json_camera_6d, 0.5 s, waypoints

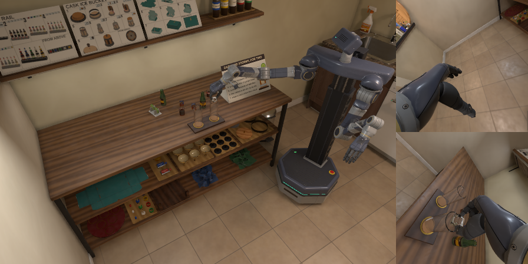R 115 -241 1939, -12 58 81, -91 26 -32, 16, tips 14 25 124, 15 67 125, 7 45 63, -10 43 56, -22 42 51. L 935 140 1695, 0 73 69, 74 -46 49, 96, tips 15 12 123, 21 -106 124, 4 -106 125, -13 -107 122, -28 -104 102. Base. Camera 1328, -3 -74 -67
{"right": {"position": [0.115, -0.241, 1.939], "rotation": [0.400, 0.773, -0.493, -0.909, 0.264, -0.323], "gripper": 0.016, "thumb": [0.014, 0.025, 0.124], "index": [0.015, 0.067, 0.125], "middle": [0.007, 0.045, 0.063], "ring": [-0.010, 0.043, 0.056], "little": [-0.022, 0.042, 0.051]}, "left": {"position": [0.935, 0.140, 1.695], "rotation": [-0.673, -0.509, 0.537, 0.739, -0.461, 0.491], "gripper": 0.096, "thumb": [0.015, 0.012, 0.123], "index": [0.021, -0.106, 0.124], "middle": [0.004, -0.106, 0.125], "ring": [-0.013, -0.107, 0.122], "little": [-0.028, -0.104, 0.102]}, "base": [0.000, 0.000, 0.000]}

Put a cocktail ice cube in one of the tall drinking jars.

{"right": {"position": [0.114, -0.232, 1.946], "rotation": [0.400, 0.772, -0.493, -0.908, 0.264, -0.324], "gripper": 0.014, "thumb": [0.014, 0.024, 0.124], "index": [0.015, 0.068, 0.125], "middle": [0.007, 0.045, 0.063], "ring": [-0.010, 0.042, 0.056], "little": [-0.022, 0.042, 0.050]}, "left": {"position": [0.935, 0.140, 1.696], "rotation": [-0.673, -0.509, 0.536, 0.739, -0.461, 0.490], "gripper": 0.096, "thumb": [0.015, 0.012, 0.123], "index": [0.021, -0.106, 0.124], "middle": [0.004, -0.106, 0.125], "ring": [-0.013, -0.107, 0.122], "little": [-0.028, -0.104, 0.102]}, "base": [0.000, 0.000, 0.000]}
